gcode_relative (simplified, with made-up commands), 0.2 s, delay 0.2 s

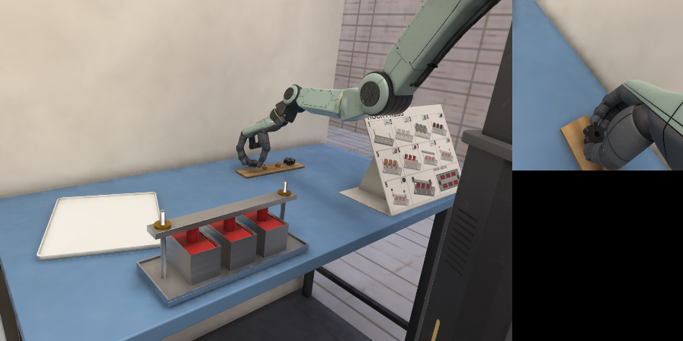R 653 318 46, 2 3 -100, 57 82 4, 31, tips 20 31 148, 30 81 149, 8 81 149, -13 50 69. Base. Camera -562 523 448, 93 -17 -33, -16 -99 6

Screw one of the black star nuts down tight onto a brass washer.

G91 G1 X-12.0 Y0.4 Z12.6 A0.0 B0.0 C0.0 S16.7
M100 (ring) 0.0 1.9 -0.6
